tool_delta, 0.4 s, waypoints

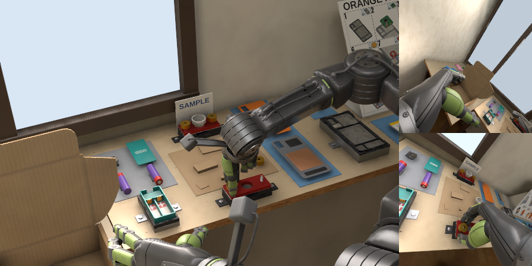R 34 857 1083, -1 100 0, 0 0 100, 28, tips 15 25 125, 24 68 125, 6 68 125, -10 41 60, -22 40 53. L -81 611 666, -12 38 92, 99 9 9, 96, tips 15 12 123, 21 -106 124, 4 -106 125, -13 -107 122, -28 -104 102. Base. Camera 900, -2 56 83, 100 4 0

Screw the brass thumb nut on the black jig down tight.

R500501499501499420501t500501500i500501500m500500500r500500503l501498505 L500500500500500500500 B500500500
